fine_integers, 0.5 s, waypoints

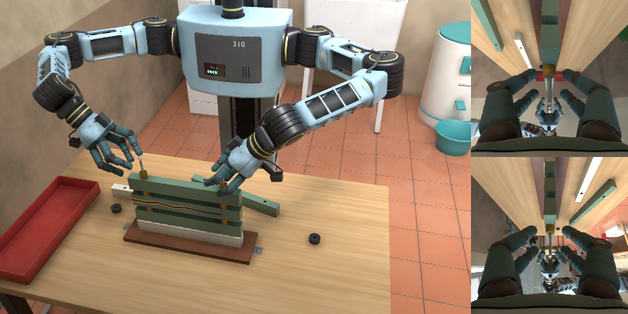R 525 -134 236, 0 66 -75, -100 0 0, 36, tips 19 -26 131, 19 26 131, -19 26 131, -19 -26 131. L 523 89 219, 0 -67 -74, 100 0 0, 37, tips 19 27 131, 19 -26 131, -19 -26 131, -19 26 131. Base. Camera 1229 346 839, -77 -23 -60, -26 96 -4
52455,-13447,23598,-18002,17952,6831,3602,1896,-2597,13145,1857,2625,13095,-1857,2614,13051,-1857,-2614,13122,52295,8860,21855,17927,17991,-6876,3655,1862,2651,13083,1857,-2624,13091,-1857,-2590,13064,-1857,2614,13089,0,0,0

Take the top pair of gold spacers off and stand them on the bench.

52467,-9431,21861,-17976,17898,6894,3663,1894,-2590,13148,1857,2698,13078,-1857,2681,13035,-1857,-2604,13128,52341,8867,21879,17925,17991,-6880,3614,1862,2705,13077,1857,-2630,13095,-1857,-2663,13072,-1857,2631,13093,-17,1,2
